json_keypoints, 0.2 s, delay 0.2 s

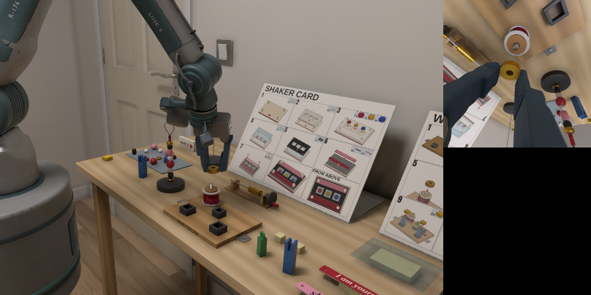R 495 -66 904, 19 27 -95, -82 57 0, 28. Base. Camera 177 -872 1245, 38 87 -32, 92 -40 2
{"arm": {"points": [472.8, -98.2, 1017.4, 515.1, -79.8, 904.1, 475.9, -52.8, 903.9]}, "base": [0.0, 0.0, 0.000]}

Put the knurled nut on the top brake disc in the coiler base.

{"arm": {"points": [468.8, -104.5, 1012.9, 499.7, -78.3, 899.5, 483.2, -66.9, 899.4]}, "base": [0.2, 0.1, 0.000]}
